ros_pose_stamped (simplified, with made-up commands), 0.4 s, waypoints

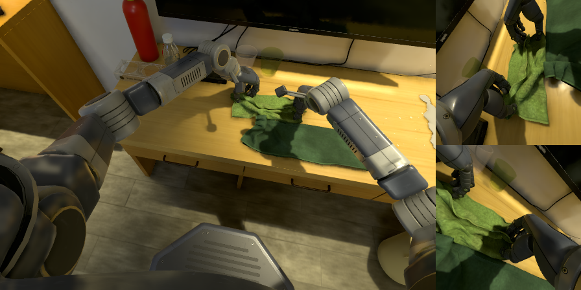R 612 -154 520, 4 0 -100, 100 -3 4, 32, tips 16 24 124, 21 70 125, 4 71 125, -13 70 122, -28 72 109. L 643 25 517, 3 1 -100, -61 79 -1, 31, tips 15 -21 125, 21 -67 125, 4 -67 125, -12 -63 122, -28 -65 109. Camera 97 13 1104, 49 10 -86, 20 -98 0
right_pose: {position: {x: 0.6121, y: -0.1541, z: 0.5199}, orientation: {x: 0.719, y: 0.695, z: 0.014, w: 0.012}}
right_gripper: {position: 0.0316}
right_thumb: {thumb_x: 0.0157, thumb_y: 0.0236, thumb_z: 0.1244}
right_index: {index_x: 0.0212, index_y: 0.0700, index_z: 0.1255}
right_middle: {middle_x: 0.0039, middle_y: 0.0705, middle_z: 0.1248}
right_ring: {ring_x: -0.0126, ring_y: 0.0702, ring_z: 0.1217}
right_little: {little_x: -0.0278, little_y: 0.0721, little_z: 0.1094}
left_pose: {position: {x: 0.6429, y: 0.0251, z: 0.5172}, orientation: {x: -0.320, y: 0.947, z: 0.001, w: 0.017}}
left_gripper: {position: 0.0311}
left_thumb: {thumb_x: 0.0149, thumb_y: -0.0211, thumb_z: 0.1245}
left_index: {index_x: 0.0207, index_y: -0.0668, index_z: 0.1251}
left_middle: {middle_x: 0.0041, middle_y: -0.0674, middle_z: 0.1254}
left_ring: {ring_x: -0.0123, ring_y: -0.0626, ring_z: 0.1220}
left_little: {little_x: -0.0279, little_y: -0.0647, little_z: 0.1094}

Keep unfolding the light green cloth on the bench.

right_pose: {position: {x: 0.6101, y: -0.1552, z: 0.5326}, orientation: {x: 0.720, y: 0.694, z: 0.011, w: 0.012}}
right_gripper: {position: 0.0395}
right_thumb: {thumb_x: 0.0136, thumb_y: 0.0160, thumb_z: 0.1254}
right_index: {index_x: 0.0211, index_y: 0.0690, index_z: 0.1254}
right_middle: {middle_x: 0.0039, middle_y: 0.0706, middle_z: 0.1248}
right_little: {little_x: -0.0278, little_y: 0.0723, little_z: 0.1094}
left_pose: {position: {x: 0.6432, y: 0.0243, z: 0.5319}, orientation: {x: -0.319, y: 0.947, z: -0.002, w: 0.018}}
left_gripper: {position: 0.0274}
left_thumb: {thumb_x: 0.0154, thumb_y: -0.0253, thumb_z: 0.1240}
left_index: {index_x: 0.0208, index_y: -0.0672, index_z: 0.1243}
left_ring: {ring_x: -0.0124, ring_y: -0.0628, ring_z: 0.1220}
left_little: {little_x: -0.0278, little_y: -0.0653, little_z: 0.1094}
